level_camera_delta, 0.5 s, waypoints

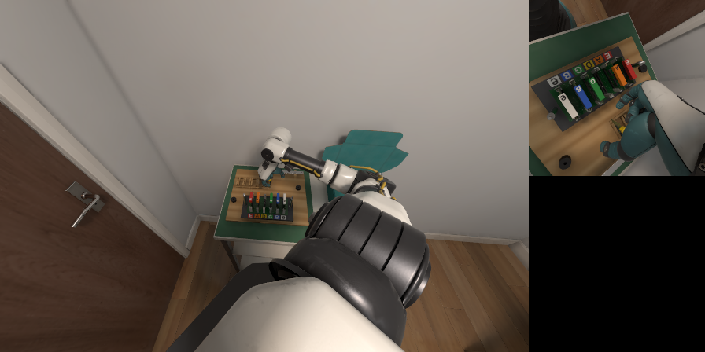R 46 607 490, 40 89 21, -84 45 -30, 39, tips 15 10 124, 15 84 125, 6 44 74, -10 40 66, -22 40 59. Base. Head -47 49. Camera 753, 0 76 65, 100 0 0

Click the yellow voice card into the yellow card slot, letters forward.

R493500531519597509499t500500500i500501500m500500500r500500500l501499501 B500500500
